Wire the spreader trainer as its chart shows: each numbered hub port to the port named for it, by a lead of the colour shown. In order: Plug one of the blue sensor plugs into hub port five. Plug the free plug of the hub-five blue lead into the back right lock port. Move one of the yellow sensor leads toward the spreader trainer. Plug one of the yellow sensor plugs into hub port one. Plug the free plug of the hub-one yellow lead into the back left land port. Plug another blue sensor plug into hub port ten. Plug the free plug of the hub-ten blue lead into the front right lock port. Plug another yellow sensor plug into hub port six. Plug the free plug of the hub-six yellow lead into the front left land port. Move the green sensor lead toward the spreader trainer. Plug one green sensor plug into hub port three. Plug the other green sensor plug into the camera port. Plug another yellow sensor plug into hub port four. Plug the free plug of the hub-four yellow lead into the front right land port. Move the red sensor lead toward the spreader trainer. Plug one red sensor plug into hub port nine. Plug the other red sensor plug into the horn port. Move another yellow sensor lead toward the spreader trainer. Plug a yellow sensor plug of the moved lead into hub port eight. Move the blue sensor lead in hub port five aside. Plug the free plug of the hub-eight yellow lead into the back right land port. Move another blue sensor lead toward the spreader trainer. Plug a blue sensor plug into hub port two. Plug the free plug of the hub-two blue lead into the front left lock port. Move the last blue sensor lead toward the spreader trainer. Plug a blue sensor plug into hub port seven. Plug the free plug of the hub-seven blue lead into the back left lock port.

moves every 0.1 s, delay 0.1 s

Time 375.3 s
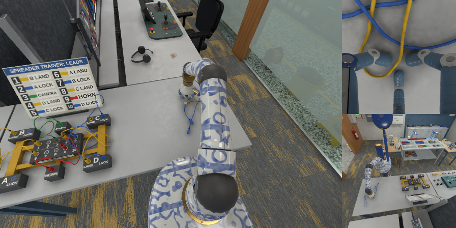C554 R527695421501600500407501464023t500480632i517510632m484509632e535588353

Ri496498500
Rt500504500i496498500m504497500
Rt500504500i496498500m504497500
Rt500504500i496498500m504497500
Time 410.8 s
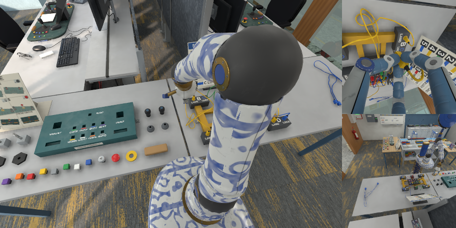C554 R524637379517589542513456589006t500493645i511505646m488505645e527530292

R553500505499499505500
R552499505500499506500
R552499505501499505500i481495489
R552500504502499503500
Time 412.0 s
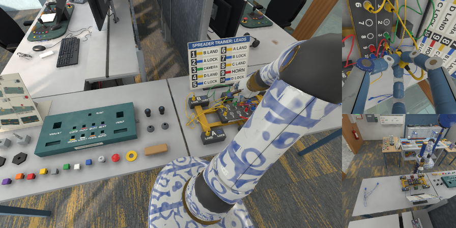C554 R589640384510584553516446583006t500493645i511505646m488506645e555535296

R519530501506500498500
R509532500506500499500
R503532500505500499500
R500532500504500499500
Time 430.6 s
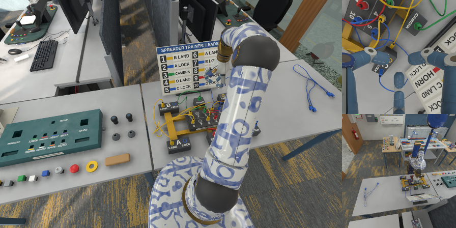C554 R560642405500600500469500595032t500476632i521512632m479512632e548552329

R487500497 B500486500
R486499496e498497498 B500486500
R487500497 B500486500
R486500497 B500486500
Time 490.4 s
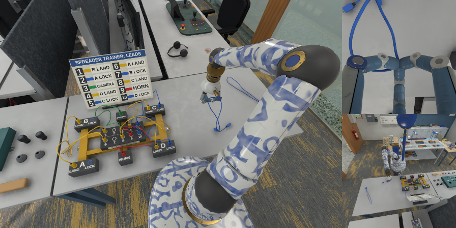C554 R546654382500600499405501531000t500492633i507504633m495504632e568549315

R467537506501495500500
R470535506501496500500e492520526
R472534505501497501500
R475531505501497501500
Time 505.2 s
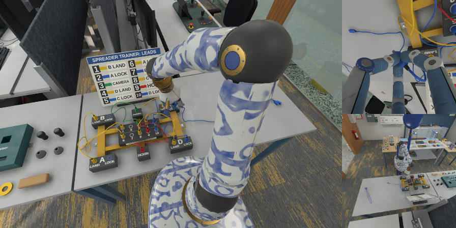C554 R505640365527595516423511563006t500493645i511504646m488505646e531533303

R448498495509511507500e486504507
R448498495509511509500e485504506
R448498495509511510500t500501499e484503505
R452497495509510512500i480497489m520496489e486502502
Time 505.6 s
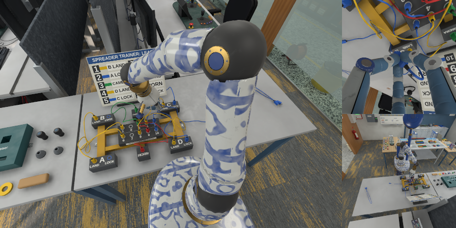C554 R482639363520594526434494575006t500493645i511504646m488505646e525535306

R456498495508508513500
R460500495509507512500
R462502496510507510500
R464507497510507512500
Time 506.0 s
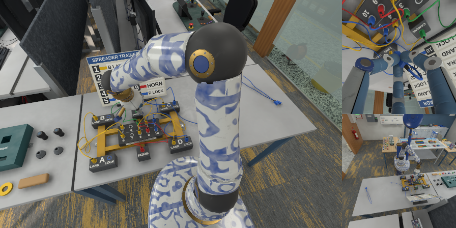C554 R462639361509593536447473581006t500492644i511504646m488505646e518536307

R466513498509506515500
R473522498509503515500
R481528498509501514500
R490532498509500513500e485506503
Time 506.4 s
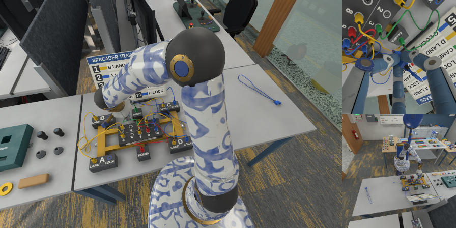C554 R449646361494587548461453579006t500492644i511504646m488505646e511538308

R498534498508499512500e485509507
R501534499507497510500e486512513
R502533499506497509500e488517521
R502531499505498506500
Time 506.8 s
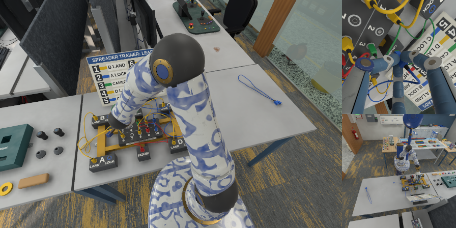C554 R446660361480580557468440573006t500492644i511505646m488505646e504542311

R502526499503499504500
R501515500
hold
hold
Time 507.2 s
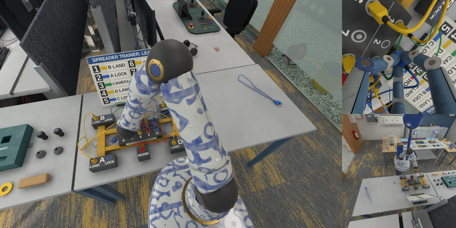C554 R446669360475576560470435570006t500492644i511505646m488505646e500549320

hold
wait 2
R502504499
R502509499
R502510499501499501500t500508496i484493491m516493491
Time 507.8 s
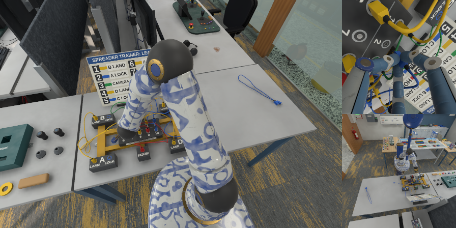C554 R447669360475576560470435570006t500492644i511505646m488505646e500550320

R501509499
R501508500
R500508500
R501508501
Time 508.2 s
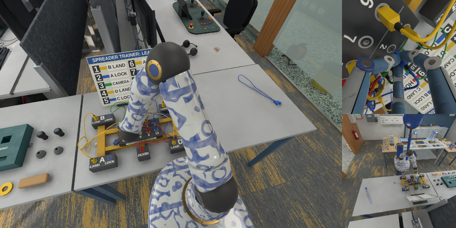C554 R447673360474576560470434569005t500494644i512504646m488505646e499553324

R501507501
R501505501
hold
hold
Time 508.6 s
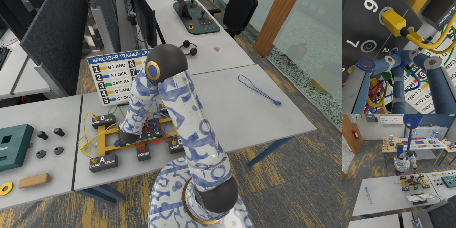C554 R447675360474575560470434569004t500495643i512504646m489506646e498555325

R501505501t500507496i480491488m518490489
R501507501t500511493i476488484m523487485
R501508501t500512493i475488483m524487484
R500508502
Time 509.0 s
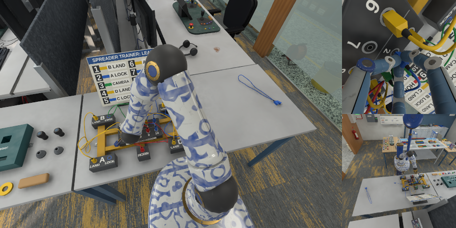C554 R447676360474575560470434569004t500496643i512504646m489506646e498555326

R500509502
R500510502
hold
hold
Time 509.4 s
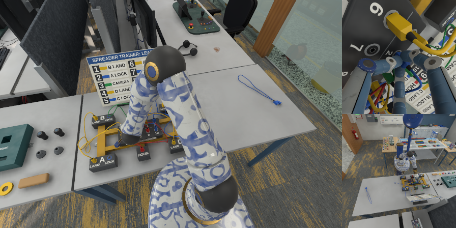C554 R447677360474575561470434569003t500498642i512504646m490508646e497557327

hold
R500504502
R500501502
R500499502
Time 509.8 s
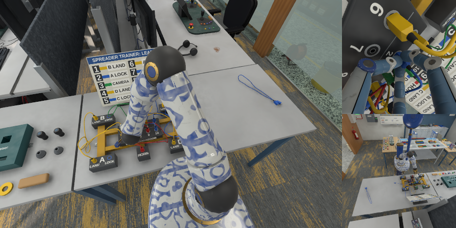C554 R447677360474575561470434569003t500497642i512504646m489507646e497557327

R500498502
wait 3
Rt500505496i481493488m517491489
Rt500493501i494501496m504498496
Rt500485503i504506500m495504500
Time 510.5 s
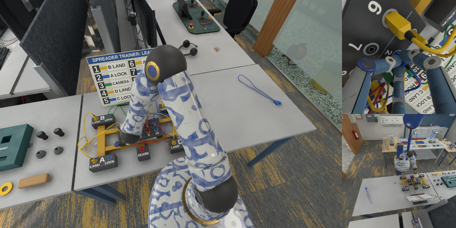C554 R447677360474576560470435569003t500496643i512503646m489506646e498556326

Rt500485504i505507501m493505501
Rt500489503i505508501m493505502
Rt500495501m493503501
Rt500496501i501502500m493502501
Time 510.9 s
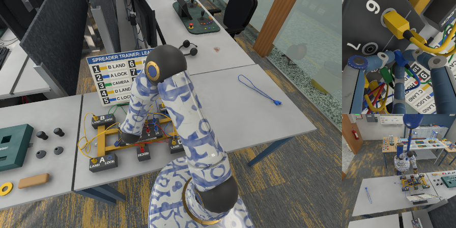C554 R447676360474576560470434569019t500483646i517509647m486510646e498556326

R501500500499500500500t500496501i499500500
R503495496498501497500t500495502i499499500
R505489491497502495500t500495502m495500502
R505484488497501496500t500499501m494500502
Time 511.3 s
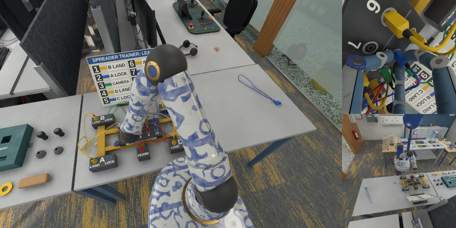C554 R448676359476577559469436570024t500480646i517511647m484511646e498554324

R506480487498501497500t500501500
R506471487497502495500t500502499m501499500
R506461488495502491500m504499499
R508456490494500487500
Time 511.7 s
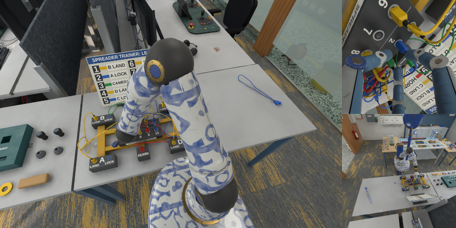C554 R450667354482580557467441573027t500479647i517510647m479511648e501545314

R512459493493497484500
R515468497493495484500
R518476500493493484500
R519483502492492484500
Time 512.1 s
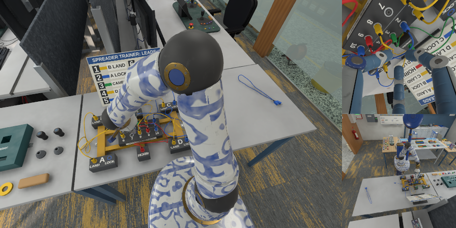C554 R456650351497587550453455576024t500480646i517510647m482510647e509536302

R519486503492492484500
R519489505492492484500
R519491505492491485500
R520493506491491485500
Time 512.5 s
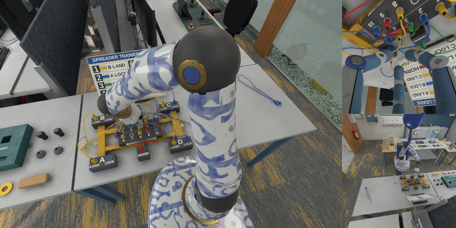C554 R464643351512591540436476573024t500480646i517510647m482510647e514534301

R520495507491492486500
R521497508492491486500
R522497508492490486500
R524498508492490487500
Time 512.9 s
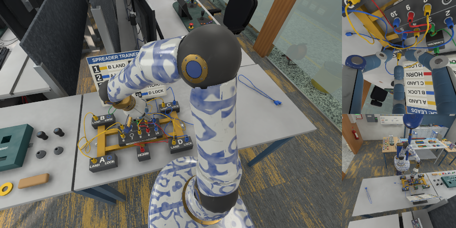C554 R474641354526591531424499565024t500480646i517510647m482510647e515535305

R525499509491490488500
R525499510491489488500
R525500511491489488500
R525502510490490488500
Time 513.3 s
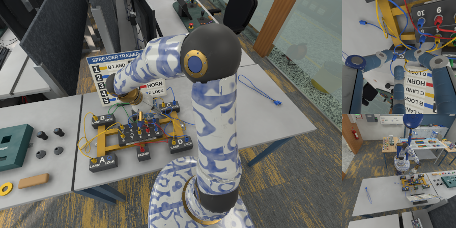C554 R484640357538589524416522550024t500480646i517510647m482510647e517537309

R525502510490490488500
R524502510490490489500
R524502510489490489500
R525503510489491489500
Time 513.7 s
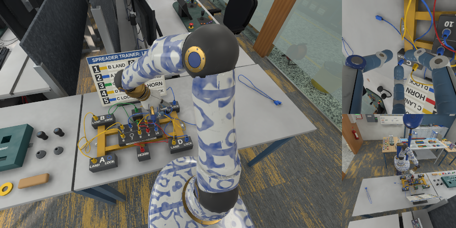C554 R495641362550585518416543532024t500480646i517510647m482510647e518539314

R525504510489491488500
R525505510488491488500e504512518
R525506510488492489500e504513519
R526511509488493490500
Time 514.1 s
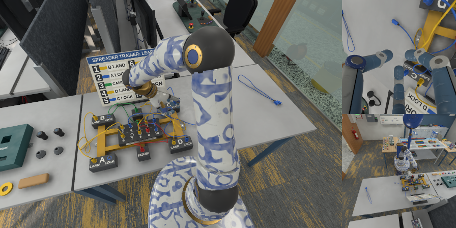C554 R507642366562578511421560512024t500480646i517510647m482510647e519544321

R526516508490494490500
R521520505494496494500
R514521502
R507514500
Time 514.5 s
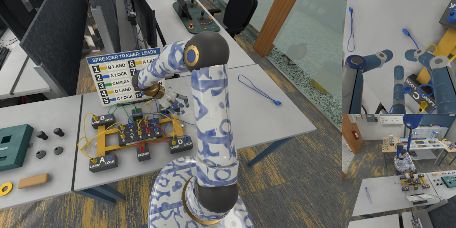C554 R517649369570571505429570495024t500480646i517510647m482510647e520550328

hold
R500500500500500500500
hold
R502501500
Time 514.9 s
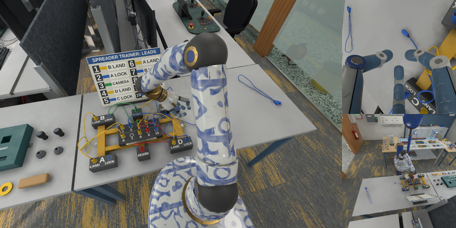C554 R519652369570571505429571495024t500480646i517510647m482510647e520551330

R512503501500502500500
R524506503500503500500
R535511505500504500500
R539518505500505500500
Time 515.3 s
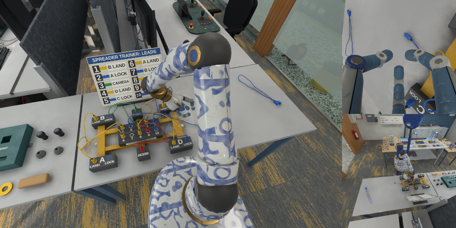C554 R526654370571571503429571497024t500480646i517510647m482510647e522551330

R532529504500504500500e514515515
R521539503e508523521
R510543501e500527523
R503542500501500500500e496528521
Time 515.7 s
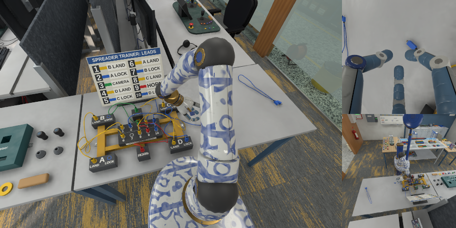C554 R538668371571571499429571500024t500480646i517510647m482510647e527557336

R500535499
R500526500500500500500
R500513500
hold
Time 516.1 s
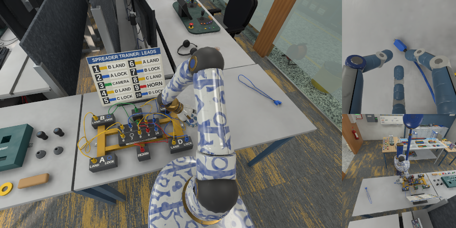C554 R539682371571570499430571501024t500480646i517510647m482510647e525568344

hold
hold
hold
hold
R508503500
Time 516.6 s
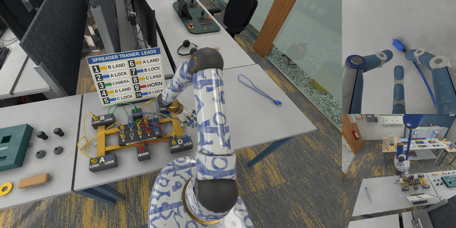C554 R539682371571570499430571501024t500480646i517510647m482510647e525568344

R516507499
R519509499500499501500
R516510500
R512510500
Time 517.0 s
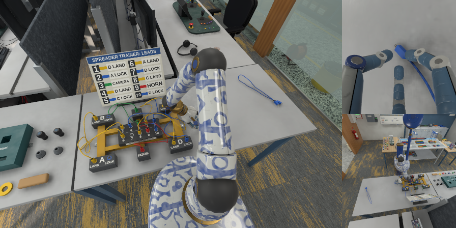C554 R545685371570571500429570500024t500480646i517510647m482510647e528569345

R508511500
R505510500
R503509500501500500500
R501505500
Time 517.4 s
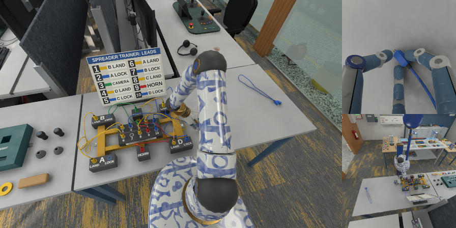C554 R548689371571571500429571500023t500480646i517508646m483508646e529572346

hold
Ri501504501m499504501
Ri501505501m499505501
Rt500502500i498503501m502503501
Rt500504500i497501501m503501501
Rt500504500
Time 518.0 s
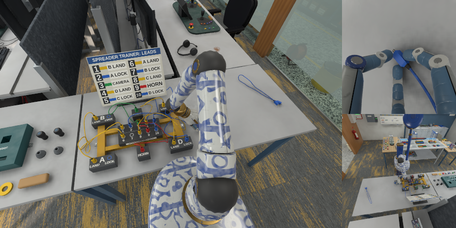C554 R548690371570571500429570501021t500480646i516506645m483507645e529572347

Rt500505500i496501501m504501501
R501502500t500504500i496501501m504501501
Rt500504500i498502501m504500501
Rt500505500i500503500m500503500
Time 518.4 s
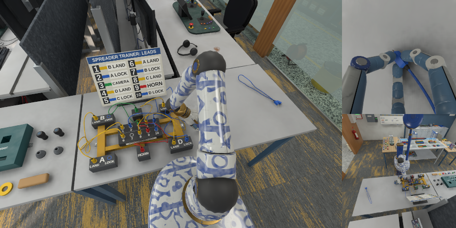C554 R548690371570571500429570501012t500486646i513504646m487505646e529572347

hold
Rt500502499i495501499m505500499
Rt500505497i489497496m511496496
Rt500509494i484494492m517493492
Rt500510494i484494491m517493491
